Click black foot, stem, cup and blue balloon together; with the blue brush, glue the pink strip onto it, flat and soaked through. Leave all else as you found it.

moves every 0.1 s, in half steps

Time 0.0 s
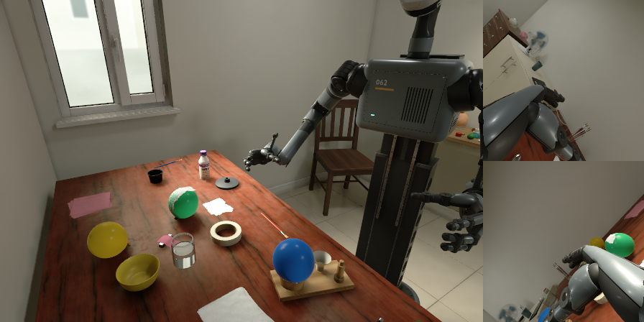C524 R521608493525490404403489477096t517487622i529606624m506607625r482607621e599576584 L597583368400500504504496600096t517513622i529394624m506393625r482393621e708602450

hold
R502500488504502500500
R503500468510506498500
R507502442518510496500
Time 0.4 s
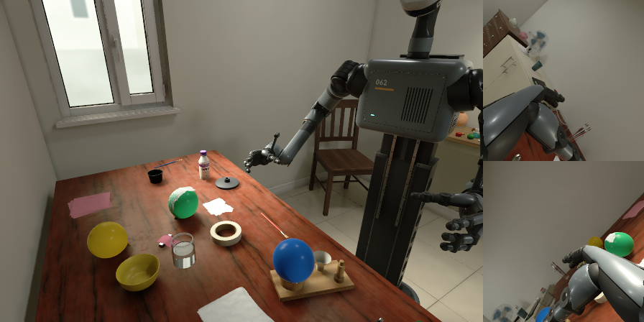C524 R521609488521495402403492479096t517487622i529606623m506607625r482607621e600576583 L597583368400500504504496600096t517513622i529394624m506393625r482393621e708602450

R512502418524512493500
R524502407526514491500
R534502407528516491500
R546502413528516493500
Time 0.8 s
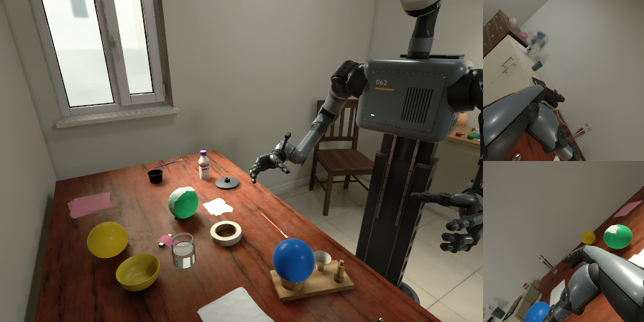C524 R527610469511513401401501489096t517487622i529606623m506607625r482607621e607582579 L597583368400500504504496600096t517513622i529394624m506393625r482393621e708602450

R558502423528514493500
R566502427528512493500
R571502429526512493500e575532434
R573502430526514493500e578528424
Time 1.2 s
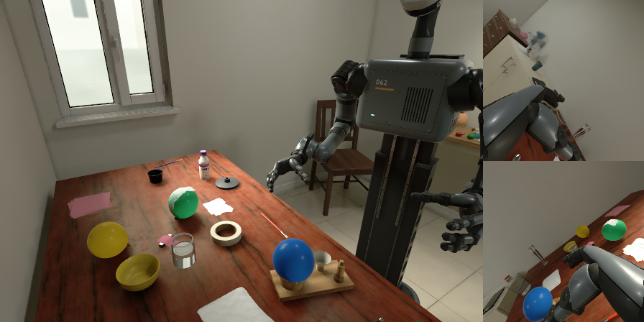C524 R541610453502532405400507501096t517487622i529606623m506607625r482607621e622590566 L597583368400500504504496600096t517513622i529394624m506393625r482393621e708602450

R573502430526514493500e563520431
R575502432526512493500e537516443
R575502434526512493500e515516456
R577502442526512493500e493520464
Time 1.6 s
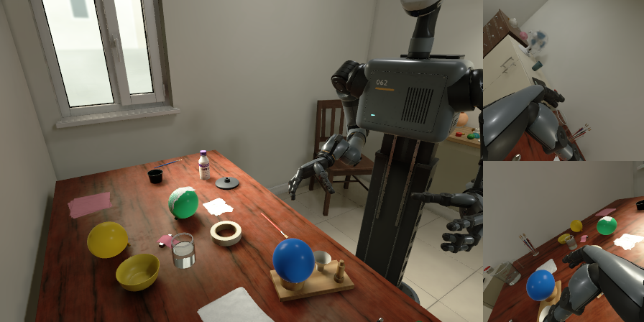C524 R557611439494550414402511514096t517487622i529606623m506607625r482607621e633594552 L597583368400500504504496600096t517513622i529394624m506393625r482393621e708602450

R583502448528514493500e477526468
R589502462530514491500e469528467
R594502476530516491500e469526463
R584502486528514493500e475522461
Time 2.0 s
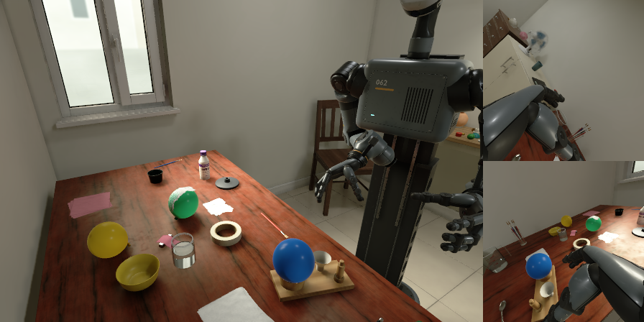C524 R577612432487568428405512528096t517487622i529606623m506607625r482607621e628600545 L597583368400500504504496600096t517513622i529394624m506393625r482393621e708602450

R562504495522510496500e483516466
R538504499514504496500e490510478
R514502502508500498500e496504490
R502502502e498500498
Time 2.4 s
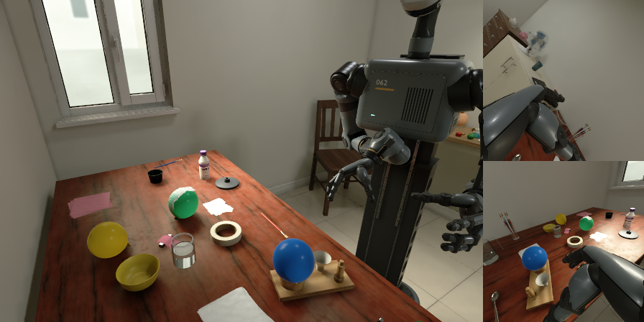C524 R583612432486574435406511533096t517487622i529606623m506607625r482607621e626602540 L597583368400500504504496600096t517513622i529394624m506393625r482393621e708602450

hold
hold
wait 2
Rr501490501
Rr504458495
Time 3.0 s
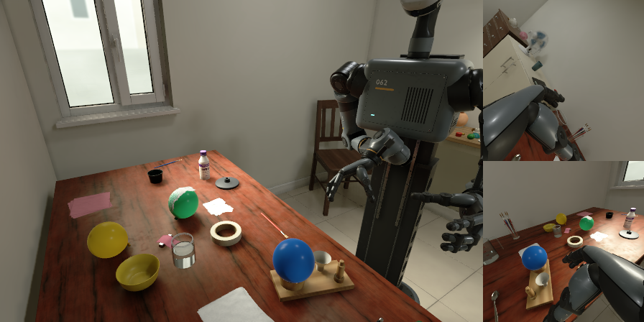C524 R583612432486574435406511532096t517487622i529606623m506607625r483601622e626602540 L597583368400500504504496600096t517513622i529394624m506393625r482393621e708602450

Rr505437468
Rr504447448
Rr501475453
hold
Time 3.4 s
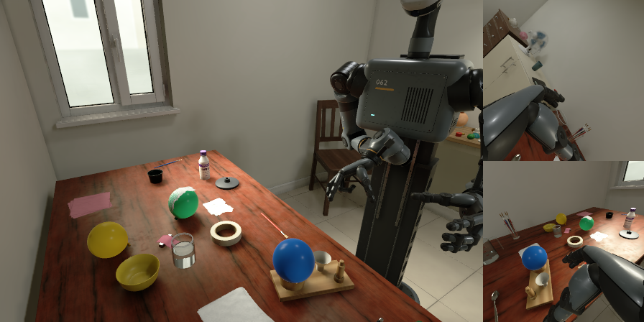C524 R583612432486574435406511532096t517487622i529606623m506607625r487540571e626602540 L597583368400500504504496600096t517513622i529394624m506393625r482393621e708602450

Rr500500492
Rr500500497
R498502494502494500500t500506502i499494501m500494500e484506498
R496506486504484502500t500511502i499489501m500488500e456516497
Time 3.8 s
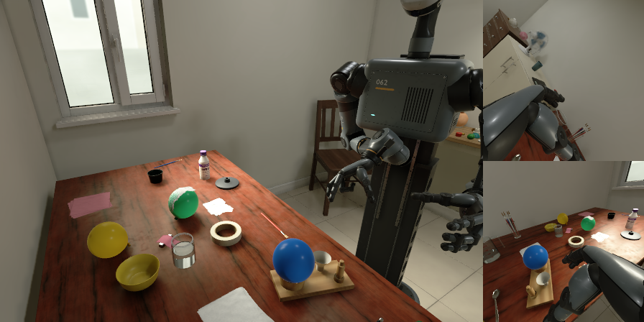C524 R583613431488575435405511529096t517490623i529602624m506604625r487540567e624603540 L597583368400500504504496600096t517513622i529394624m506393625r482393621e708602450

R493512474508470502500t500512502i499489501m500488500e424522496
R491516466514456504500t500512500i499488500m500488500e398522490
R491518462518450508500t500510500i499488500m500488500e400516486
R491518460518450510500t500509500i499489500m500488500e420510482
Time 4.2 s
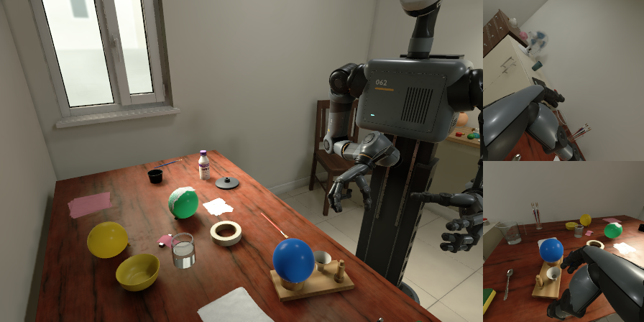C524 R583617424505582442400504498066t517504624i527586625m506588625r487540567e605607537 L597583368400500504504496600096t517513622i529394624m506393625r482393621e708602450

R489518460518450510500t500511500i499489500m500488500e436504477
R489518460518450510500t500510500i499489500m500488500e437502475
R487516460518452512500t500509500i500495500m500495500e435498471
R485516462518452514500t500508500i500495500m500495500
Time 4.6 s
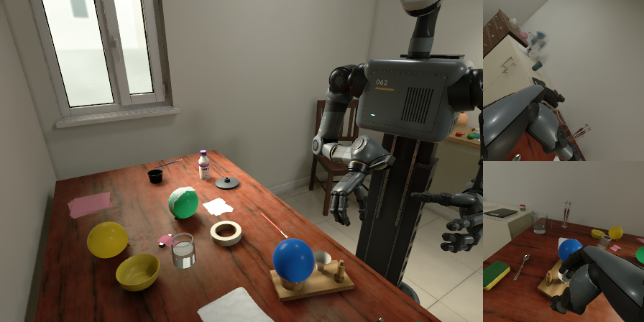C524 R581621415516590459408499461044t517516624i526576625m506576625r487540567e591607532 L597583368400500504504496600096t517513622i529394624m506393625r482393621e708602450

R483516462518452516500t500504499i500496499m500497499
R481516460518454518500t501518496i499487498m500488497r500500498
R479514460520454518500t500502500i500499500m500499500r500499500
R477512460520454518500t500512498i500495499m500495499r500500499
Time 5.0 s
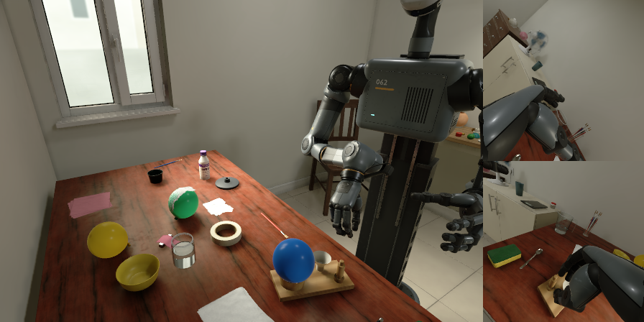C524 R577625407514597479428496431027t517526623i526569624m506570623r487540566e577605523 L597583368400500504504496600096t517513622i529394624m506393625r482393621e708602450

R475510459520454520500t499493502i501506501m500505502r500500501
R473510459518454520500m500503501
R473514461518458518500t500492501e443468451
R473524463516462518500
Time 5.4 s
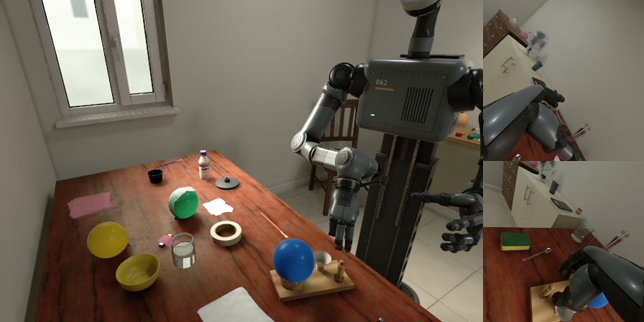C524 R571628399504600497455499411036t517521624i526573625m506573625r487540567e564599511 L597583368400500504504496600096t517513622i529394624m506393625r482393621e708602450

R479532474510474512500
R492536490
R500528500500498500500
hold
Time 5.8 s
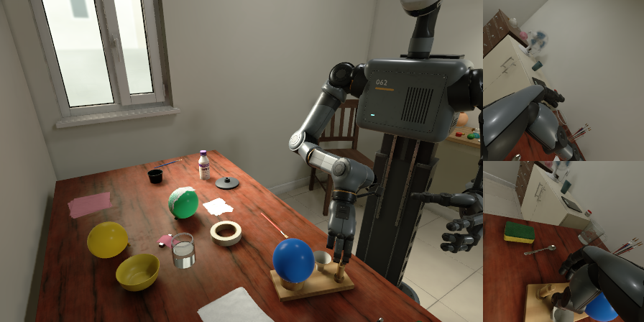C524 R569635396500600500463500407037t517520624i526573625m506573625r487540567e561597508 L597583368400500504504496600096t517513622i529394624m506393625r482393621e708602450

hold
hold
hold
hold
R508516502
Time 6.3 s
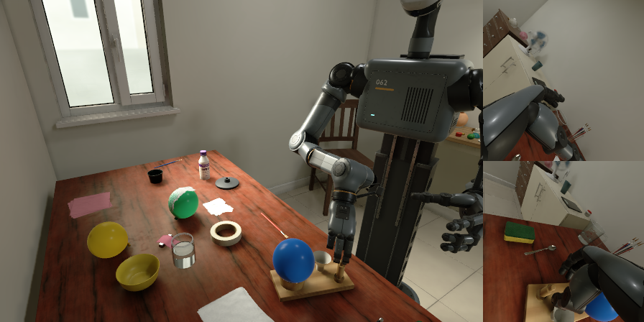C524 R569635396500600500463500407037t517520624i526573625m506573625r487540567e561597508 L597583368400500504504496600096t517513622i529394624m506393625r482393621e708602450

R514534502
R510540500
R504534500
R500534500
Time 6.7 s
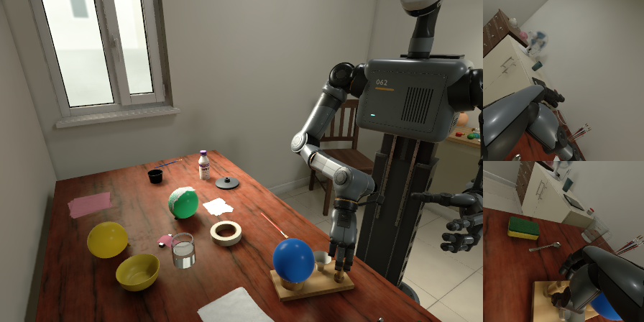C524 R571642396500600500463500407037t517520624i526573625m506573625r487540567e564598509 L597583368400500504504496600096t517513622i529394624m506393625r482393621e708602450

R500532500
R500520500
R500508502
hold
